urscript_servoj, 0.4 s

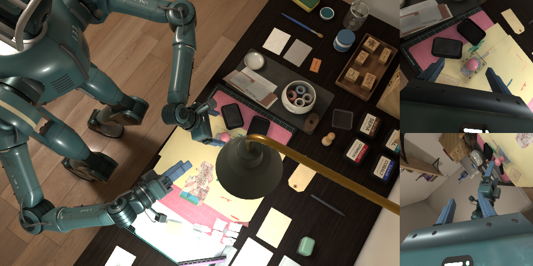R joints 38 40 -21 99 -73 51 70, 550 -133 212, 42 90 -9, -43 10 -90, 52. L joints 91 10 -100 83 -126 93 109, 579 62 76, 54 35 -76, 56 -83 1, 96. Torso joints 253. Base. Camera 709 -408 1312, -13 33 -94, 91 42 1
servoj([0.6584, 0.6940, -0.3689, 1.7331, -1.2774, 0.8934, 1.2142]) # right
rq_move(134) # right
servoj([1.5956, 0.1824, -1.7414, 1.4554, -2.1992, 1.6174, 1.9024]) # left
rq_move(32) # left
set_torso([0.253])
set_base([0.000, 0.000, 0.0000])

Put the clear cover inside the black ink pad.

servoj([0.6595, 0.6934, -0.3700, 1.7324, -1.2784, 0.8932, 1.2165]) # right
servoj([1.6038, 0.3396, -1.7416, 1.8499, -2.2112, 1.6539, 1.9605]) # left
set_torso([0.252])
set_base([0.000, 0.000, 0.0001])
